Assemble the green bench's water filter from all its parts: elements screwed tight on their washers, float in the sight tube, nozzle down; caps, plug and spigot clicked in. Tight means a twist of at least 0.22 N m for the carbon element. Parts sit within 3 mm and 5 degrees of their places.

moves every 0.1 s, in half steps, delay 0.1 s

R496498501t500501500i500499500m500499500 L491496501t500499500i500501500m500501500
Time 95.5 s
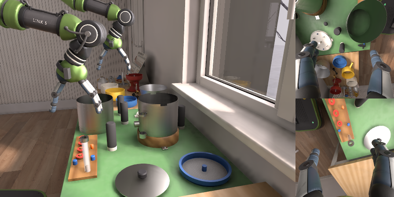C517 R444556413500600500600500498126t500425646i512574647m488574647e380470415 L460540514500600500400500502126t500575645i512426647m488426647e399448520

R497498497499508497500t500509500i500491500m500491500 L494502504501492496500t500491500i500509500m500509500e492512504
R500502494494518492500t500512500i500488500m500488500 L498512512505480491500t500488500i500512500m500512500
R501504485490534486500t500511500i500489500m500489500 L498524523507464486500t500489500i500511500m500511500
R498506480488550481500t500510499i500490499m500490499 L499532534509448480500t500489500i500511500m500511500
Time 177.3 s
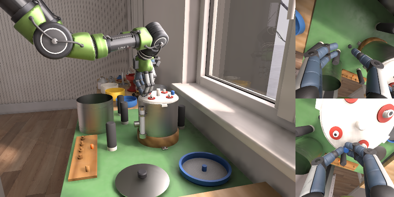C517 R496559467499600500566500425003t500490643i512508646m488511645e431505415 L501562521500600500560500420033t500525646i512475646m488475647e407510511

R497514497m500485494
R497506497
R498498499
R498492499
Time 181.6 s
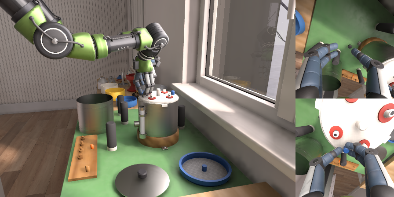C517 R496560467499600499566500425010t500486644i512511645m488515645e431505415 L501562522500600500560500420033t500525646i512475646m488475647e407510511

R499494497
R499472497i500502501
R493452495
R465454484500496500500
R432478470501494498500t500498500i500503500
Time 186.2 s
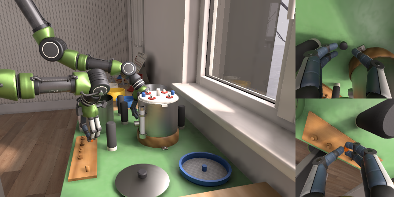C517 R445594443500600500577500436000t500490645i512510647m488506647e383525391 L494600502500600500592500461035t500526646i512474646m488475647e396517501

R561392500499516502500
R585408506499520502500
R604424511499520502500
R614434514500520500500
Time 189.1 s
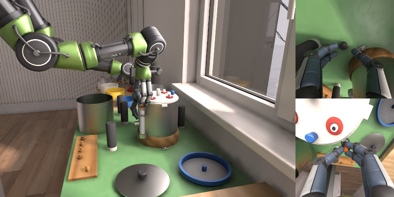C517 R495564449499600494552495415001t500490645i512510647m488506647e424512406 L494602503500600500592500460028t500523646i512477646m488478647e396517501

Rt500495500i500504500m500507500 L496540499t500494500i500505500m500506500
Ri500504500m500507500 L498528499502500501500t500494500i500505500m500506500
R498496499i500504500m500507500 L498514499t500494500i500505500m500506500
R498476499500502500500i500504500m500503500 Lt500499499i500501500m500501499
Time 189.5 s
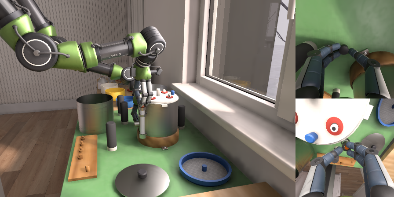C517 R495564449499600494552495415010t500486645i512513646m488512646e424512406 L494607502500600500592500461018t500517646i512481647m488483647e398516501

R499456497500506500500i500502500 Lt500494497i500503498m500504498
R510446489501516498500i500500501 Lt500489495i500507497m500508497
R523454476503528499500i500499500 Lt500486495i500510497m500510497
R537476462503538499500 Lt500487495
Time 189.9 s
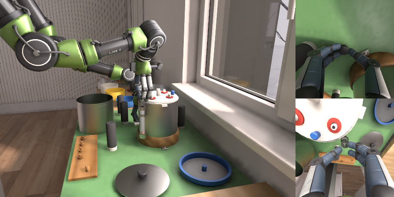C517 R496557448499600494546495411013t500485645i512515647m488515646e424512405 L494607502500600501592500461016t500516645i512482646m488484646e399516501

R547496451503544499500m500499500 L498496499
R553510446503546497500 L498476499
R556514443503548497500 L498450499m500510496
R558516444503548497500 L498414499500502500500
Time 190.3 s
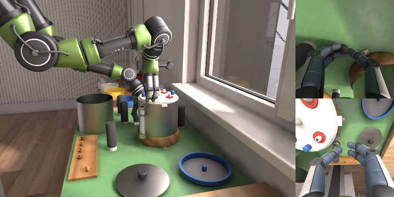C517 R504558440498600496523497403012t500485645i512514646m488514646e426511402 L494605502500600501592500460015t500515645i512481646m488484647e397516501

R556516443503546497500 L498390499
R556516443503546497500 L497374501500504500500
R555514445503546497500 L497366501500504500500
R551514450503542497500 L496364499500504500500
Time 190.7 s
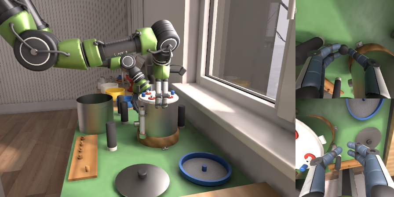C517 R514560431498600499497499400012t500485645i512514646m488514646e429510398 L494586502500600501591500459015t500515645i512481646m488484646e392519501

R545512456501536496500 L493364491499504502500
R533510465501528496500 L483374471499506502500
R523506476501520498500 L474386448499508502500
R512502485501512498500 L459414422499508502500
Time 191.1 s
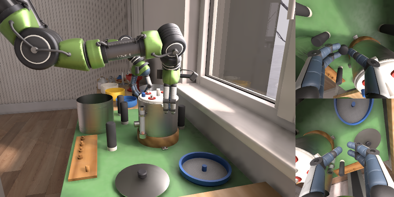C517 R520562425499600500480500402012t500485645i512514646m488514646e431509396 L493568500500600500590500457015t500515645i512481646m488484646e391519500

L450440400500508500500t500489496i500511496
L452464384500508500500
L461478374500508500500
L482484371499508502500
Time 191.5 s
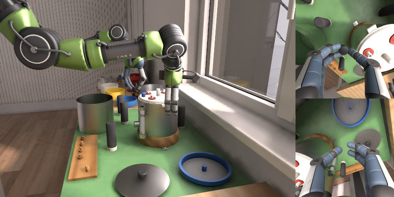C517 R521562424500600500477500403012t500485645i512514646m488514646e431509396 L486558484501600501588500453015t500515645i512482646m488485646e386521497

L504488368497508501500
L530486371497508501500
L547488377498508499500
L557490386498508499500
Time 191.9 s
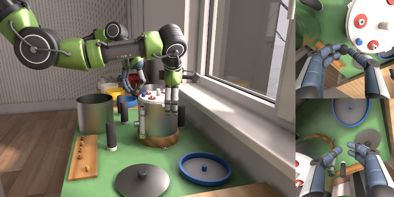C517 R521563424500600500477500403012t500485645i512514646m488514646e431509396 L488556461500600500586500448015t500515645i512482646m488485646e391519490

L551498401
L537514430498504499500
L520526462
L507526486501502498500
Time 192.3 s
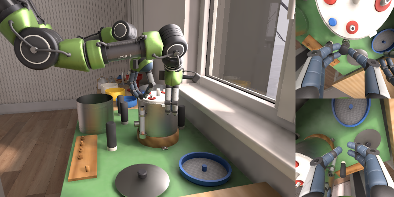C517 R521563424500600500477500403012t500485645i512514646m488514646e431509396 L495557448499600500584501446015t500515645i512482646m488485646e399515485

hold
hold
hold
hold
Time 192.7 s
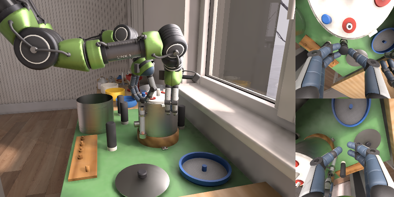C517 R521563424500600500477500403012t500485645i512514646m488514646e431509396 L496559447500600500584500446015t500515645i512482646m488485646e400514484

hold
hold
hold
R497496503 L497498503
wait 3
L496508501501502503500t500486495i500513495m500511496
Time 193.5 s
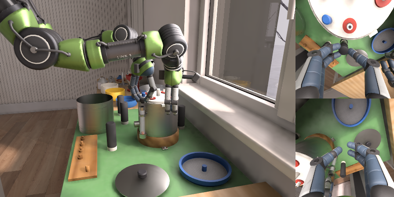C517 R521562424500600500477500403012t500485645i512514646m488514646e431509396 L496559448500600500584500446015t500515645i512482646m488485646e399515484

L494518498503502503500t500482492i500517493m500515494
L495526496t500481491
L497526497504500501500m500516494
L498524499
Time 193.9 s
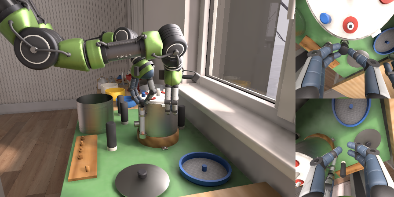C517 R521562424500600500477500403012t500485645i512514646m488514646e431509396 L496562447499600502583502445014t500515645i512482646m488485646e400514484

L497524501t500482492i500517493
hold
L495518502
hold
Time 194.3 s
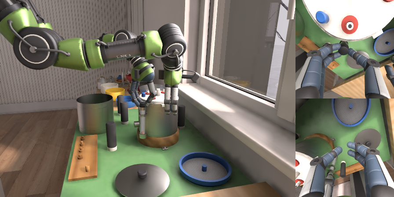C517 R521562424500600500477500403012t500485645i512514646m488514646e431509396 L496564447499600503584502445014t500514644i512482645m488485646e400514483

hold
hold
hold
hold
L495512502
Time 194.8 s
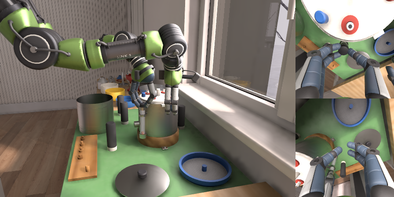C517 R521562424500600500477500403012t500485645i512514646m488514646e431509396 L496565447499600503584502445014t500515644i512482645m488485646e400514483

L495514502
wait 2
L495508502
L495502502
L495496502
L496492501
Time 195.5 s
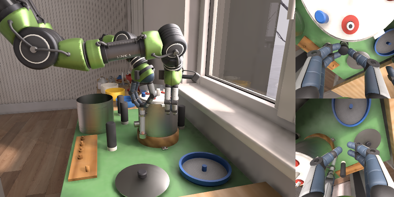C517 R521562424500600500477500403012t500485645i512514646m488514646e431509396 L496565447499600503584503445014t500515644i512482645m488485646e400514483

L496490501
hold
hold
hold
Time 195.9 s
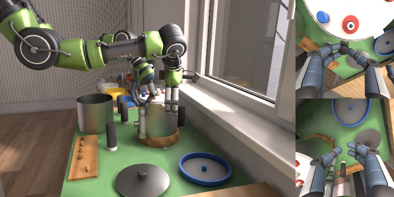C517 R521562424500600500477500403012t500485645i512514646m488514646e431509396 L496564447498600503584503445014t500515644i512482645m488485646e400514483

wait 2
L499506502t500491497i500509497m500508497
L499510502t500499500i500501500m500501500
L497510501t500501500i500499500m500499500
L497502501t500502500i500497500m500497500
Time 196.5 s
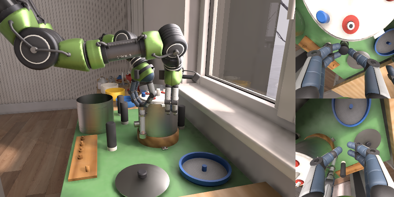C517 R521562424500600500477500403012t500485645i512514646m488514646e431509396 L496565447498600503583503445016t500516645i512481646m488485646e400514483

L496482501t500503500i500496500m500496500
L495456502t500509500i500492500m500490500
L491422507500502500500t500517500i500484500m500483500
L481406519498504499500t500514500i500489500m500487500
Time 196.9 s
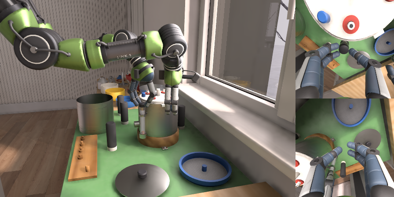C517 R521562424500600500477500403012t500485645i512514646m488514646e431509396 L495563447498600503584503445025t500520645i512477646m488480646e400514483

L458432542498506499500i500494500
L431474569498508499500
L414510589500508500500
L409526597500508500500
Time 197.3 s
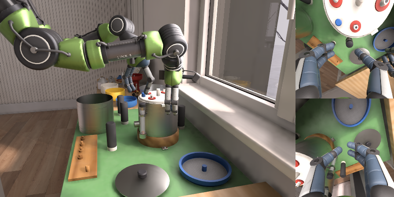C517 R521562424500600500477500403012t500485645i512514646m488514646e431509396 L491552452499600502582502443050t500534645i512466646m488467647e396516486

L415532604500508500500
L423536611499508502500i500500501
L438538618499508502500
L453536623500508500500
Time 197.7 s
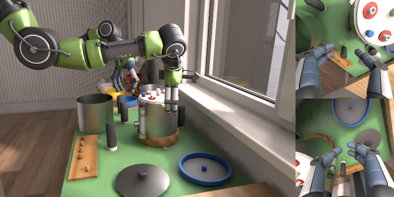C517 R521562424500600500477500403012t500485645i512514646m488514646e431509396 L477556468500600501579501439051t500534645i512466646m488467647e380522493

L472536628500508500500
L486536631500508500500
L496536632498508499500
L501536630
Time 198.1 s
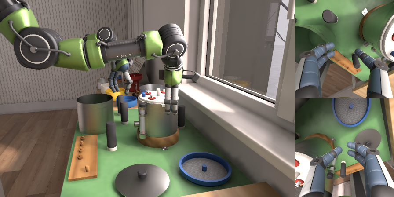C517 R521562424500600500477500403012t500485645i512514646m488514646e431509396 L471563491499600501576501435051t500534645i512466647m488467647e373524498

L503550611500506500500
L502564585500506500500
L499568551
L498558523
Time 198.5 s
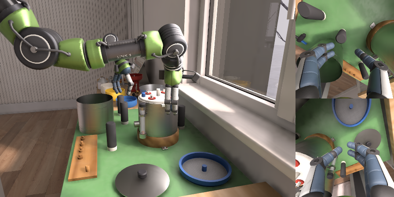C517 R521562424500600500477500403012t500485645i512514646m488514646e431509396 L471570507500600500574500433051t500534645i512466647m488467647e374523501

L497538508
hold
hold
hold
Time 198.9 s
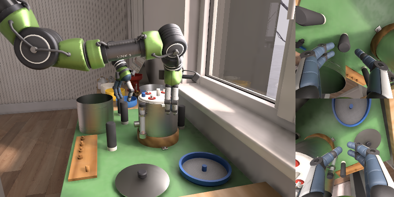C517 R521562424500600500477500403012t500485645i512514646m488514646e431509396 L471578510500600500573500432051t500534645i512466647m488467647e375523501

hold
hold
hold
L499498497
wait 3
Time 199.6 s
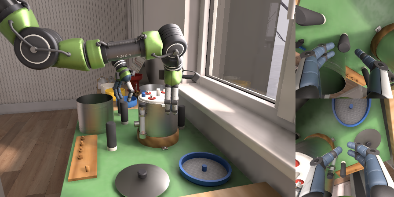C517 R521562424500600500477500403012t500485645i512514646m488514646e431509396 L471578510500600500573500432051t500534645i512466647m488467647e374523501

L498516499501502498500t500496500i500505500m500504500
L498534499t500495500m500505500
L498546499i500506500m500505500
L498546499t500495500i500506500m500505500
L498532499t500495500i500506500m500505500
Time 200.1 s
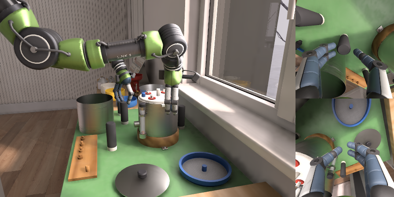C517 R521562424500600500477500403012t500485645i512514646m488514646e431509396 L471583510500600500573500431041t500530645i512472647m488471647e374523501

Lt500495500i500506500m500505500
Lt500495500i500506500m500505500
Lt500500501i500501500m500501500
Lt500496499i500504499m500503499
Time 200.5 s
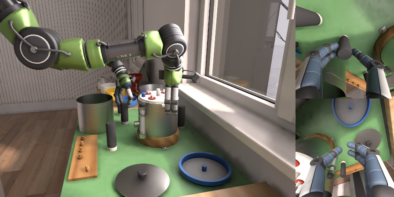C517 R521562424500600500477500403012t500485645i512514646m488514646e431509396 L471586510500600500573500431032t500525646i512477647m488475647e374523501

Lt500490497i500508497m500507498
Lt500486495i500510496m500510497
L498496499i500510497
L498474499i500511497m500510497
L498444499
L501410498
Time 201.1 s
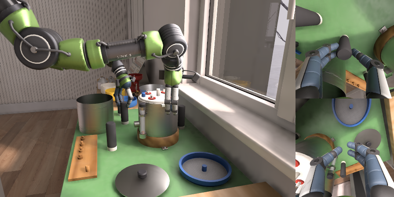C517 R521562424500600500477500403012t500485645i512514646m488514646e431509396 L471585510500600500573500431030t500523645i512477647m488476646e374523501

L505386493500498500500
L515374480
L529372466500496500500
L542376451
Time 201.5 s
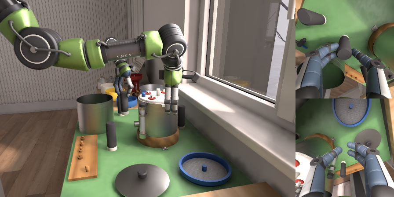C517 R521562424500600500477500403012t500485645i512514646m488514646e431509396 L472570509501600500573500432030t500523645i512477647m488476646e375523501

L553382440500496500500
L557386433499496502500
L558388431499496502500
L559390429499496502500
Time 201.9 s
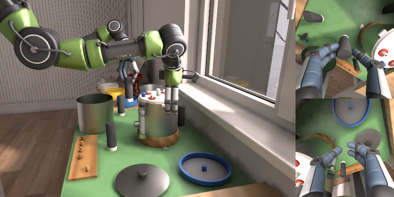C517 R521562424500600500477500403012t500485645i512514646m488514646e431509396 L480551501501600500575500433030t500523645i512477647m488476646e385521501

L558390431500496500500
L559390429500496500500
L558390431498496499500
L561396428498496499500
